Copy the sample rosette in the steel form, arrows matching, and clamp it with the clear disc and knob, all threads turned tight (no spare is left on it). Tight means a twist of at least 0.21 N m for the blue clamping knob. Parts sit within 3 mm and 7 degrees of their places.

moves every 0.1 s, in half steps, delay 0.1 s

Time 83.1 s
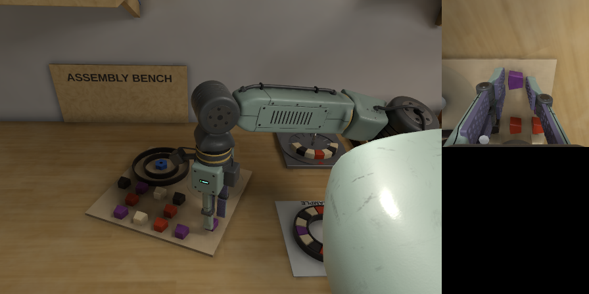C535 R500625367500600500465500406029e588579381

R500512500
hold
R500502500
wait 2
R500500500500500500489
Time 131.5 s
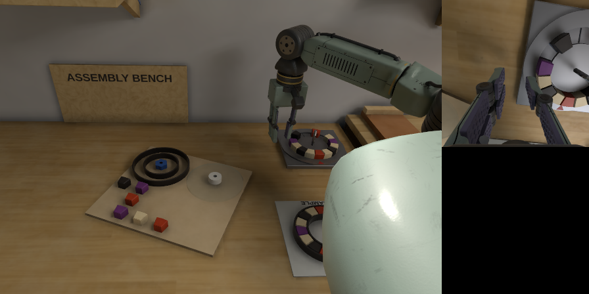C535 R542618435500600501594500534029e604568370

R444502443498406501500e496510506
R444500443500406500500e493510508
R444500443500408500500e489512510
R443498441498404501500e488512511
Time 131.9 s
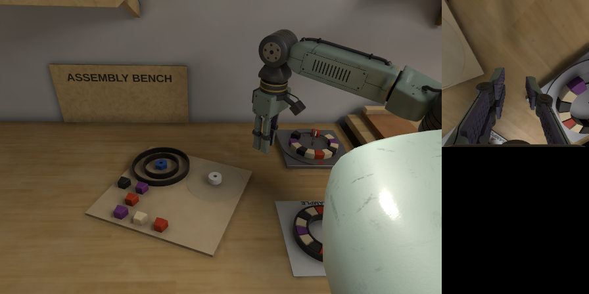C535 R532618425500600500560500580029e604569371

R444500443498406501500e483518515
R445500445500406500500e479514515
R443502441500406500500e475516517
R446500442500408500500e472514516
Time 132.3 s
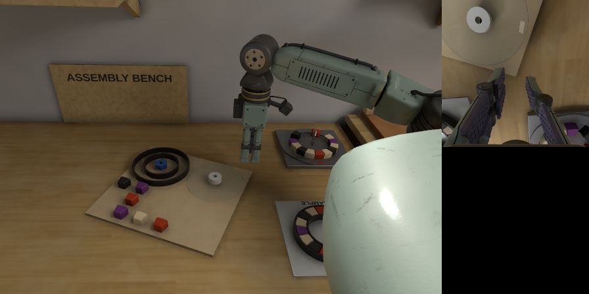C535 R521618413500600500496500600029e601572374

R444500443498406501500e469516518
R445500445498406501500e464514518
R444500443500406500500e461518520
R444500443500406500500e458516519
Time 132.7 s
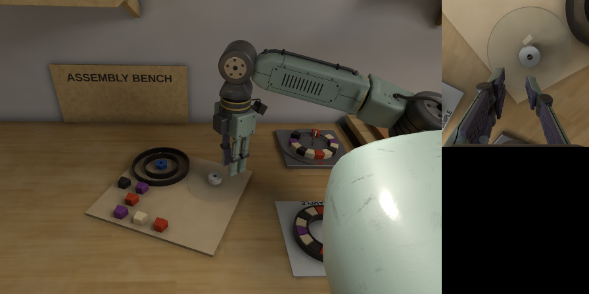C535 R509618402500600500435500576029e594575377

R444500443500406500500e456492511
R444500443498406501500e456482507
R446500442500406500500e454494510
R446500442500406500500e449510515
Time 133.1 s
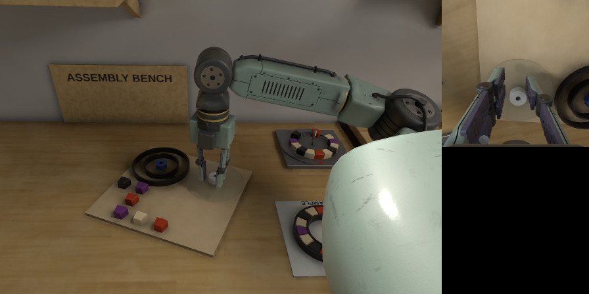C535 R498618390500600500402500519029e586575380

R444500443500408500500e445516515
R444500443498406501500e441514512
R444500443498406501500e445488503
R446502447498408501500e446484500
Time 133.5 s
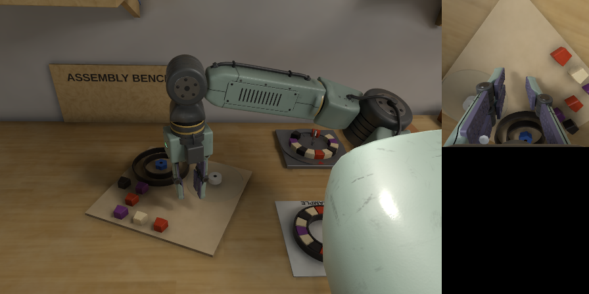C535 R486618378500600500411500454029e574577383

R452504450500418500500e447498502
R459508458501432502500e453514504
R470510468501448502500e466516504
R484512481498468501500e481512503
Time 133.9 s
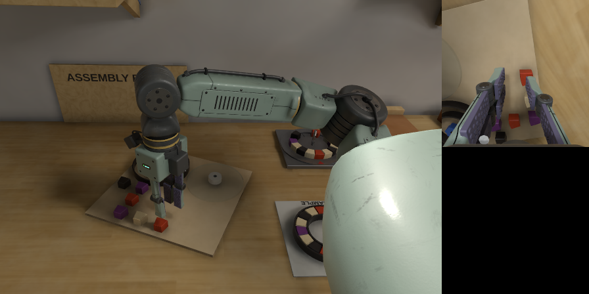C535 R476619368500600500451500413029e563576383

R491512491498484501500e490510503
R497508499500494500500
hold
hold
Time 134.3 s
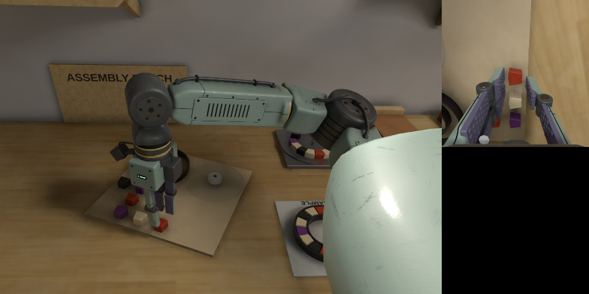C535 R474621365500600500465500406029e560578384

hold
R500504500
R500512500500502500500
R500522500
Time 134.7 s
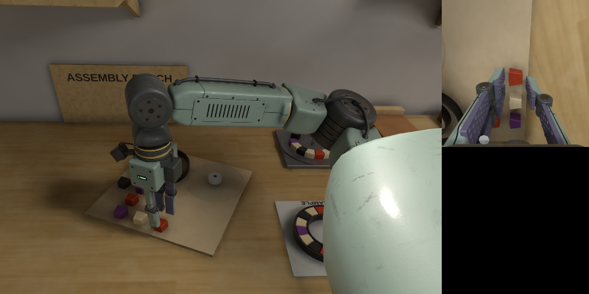C535 R474622365500600500466500406029e560578384

R500528500
R500526500
R500518500
hold
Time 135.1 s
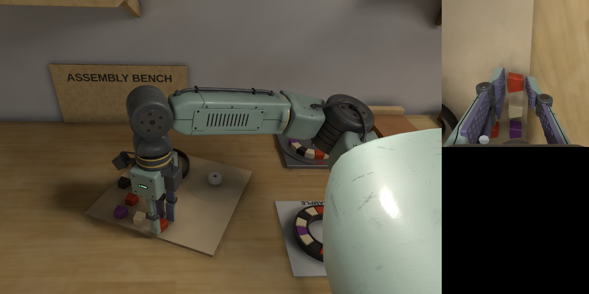C535 R474627365500600500465500406029e561581384

R500502500
hold
hold
R500500500500500500489
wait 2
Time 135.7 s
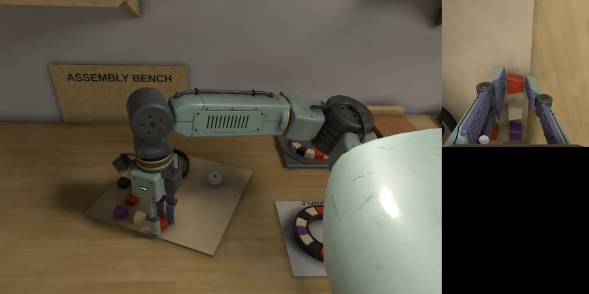C535 R474627365500600500465500406027e561581385

hold
hold
R500500500500500500495
R500494500
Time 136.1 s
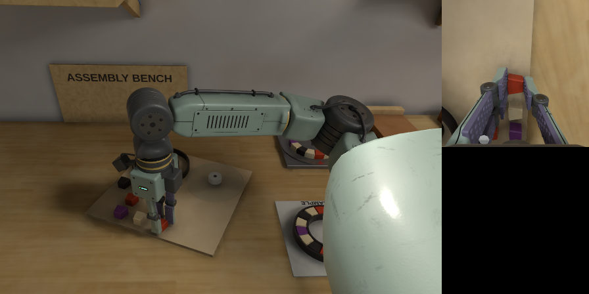C535 R474627365500600500465500406021e561581385

R500482500
R505468506500512500500e506476495
R514458515500532500500e519468493
R528462528500556500500e535472493
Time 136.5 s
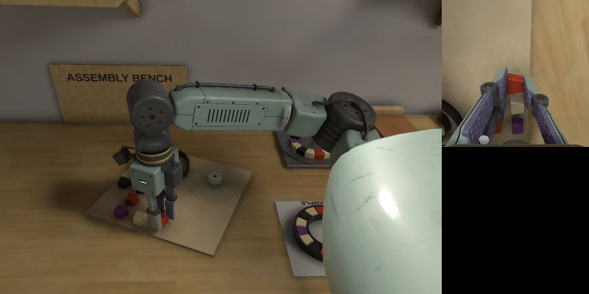C535 R475622367500600500456500410021e562577384

R543478541500576500500e550476492
R551490552500590500500e563478491
R555496555500594500500e564482490
R555498555499594498500e561480487
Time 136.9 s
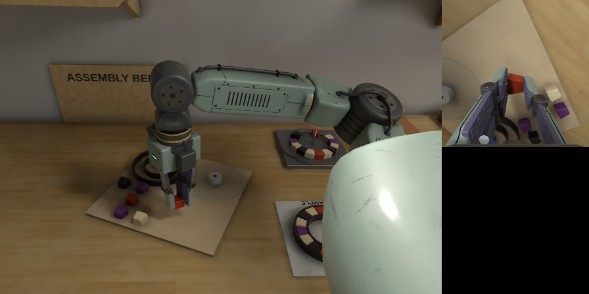C535 R483619375500600500418500443021e570574382

R554500553499592498500e557478484
R553500556500594500500e556480483
R553498556502594499500e555480481
R552500554502592499500e548478480
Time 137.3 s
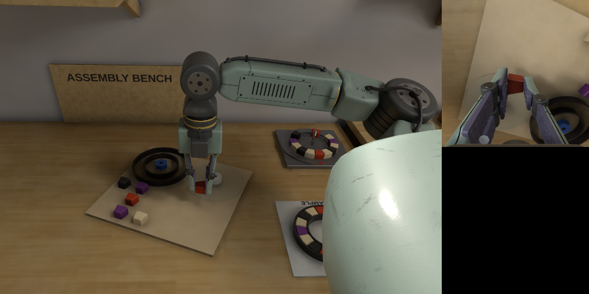C535 R494618386499600500400499506021e583570379

R555500555500594500500e545480479
R554498553500592500500e541480479
R555500555500594500500e537506488
R555500555500596500500e534512492
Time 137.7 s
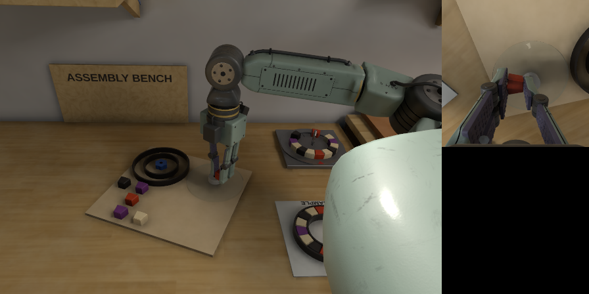C535 R505618397500600500425500566021e592566375

R555500555500596500500e532504488
R552498554499592498500e525484483
R553498556501594497500e523496488
R555500555502594499500e524512494
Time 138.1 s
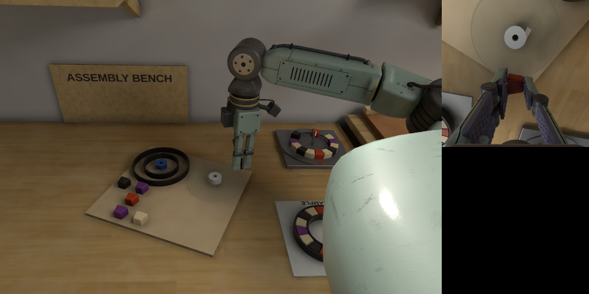C535 R517618409500600499483500599021e598566373

R554502553500592500500e523510493
R555500555500594500500e517494489
R555498555500594500500e512484487
R554500553502592499500e510484488
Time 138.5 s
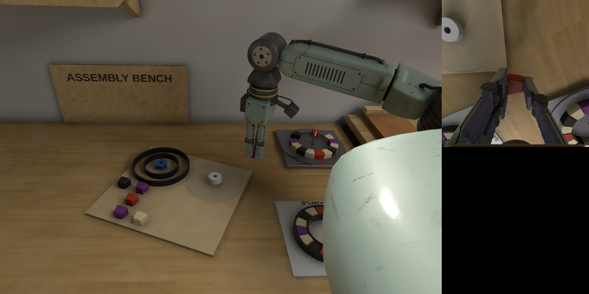C535 R530618421500600500555501583021e604566370

R552500554502592499500e509502495
R552498554502594499500e508516503
R555500555500594500500e504512503
R554500553500592500500e501496497
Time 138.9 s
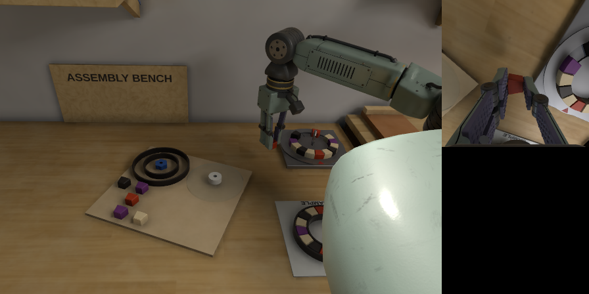C535 R539618431500600500592500540021e605567370

R555500555500596500500e496492500
R553498556502594499500e492492502
R555500555501594497500e488496504
R555500555502594499500e486498507
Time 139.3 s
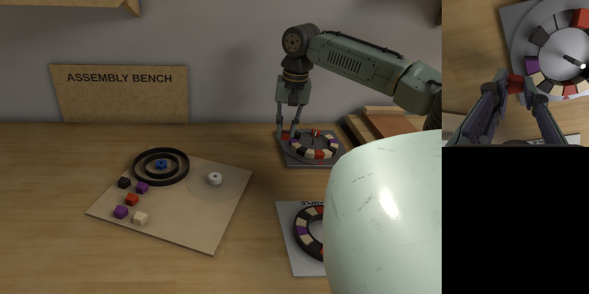C535 R550618442500600500597500475021e604567370

R552500554502594499500e484500508
R550502551500588500500e481502512
R545504544500576500500e481506512
R533508535502558499500e485508510
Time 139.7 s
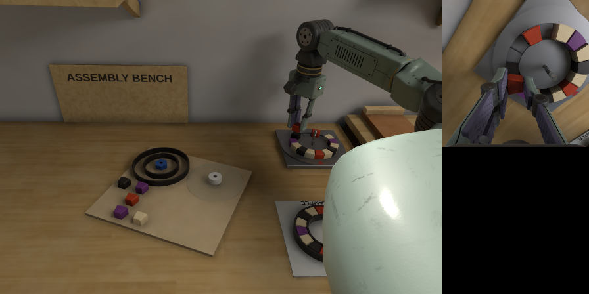C535 R561618453500600499562500422021e601567372

R521512523502538499500e492508506
R510510511502518499500
hold
hold
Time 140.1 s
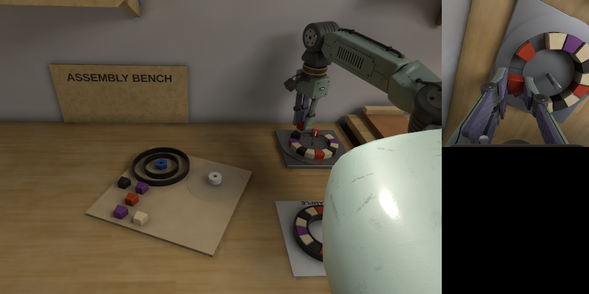C535 R565620457500600500542500409021e598568374

R498500501500500500500
hold
hold
R499506498
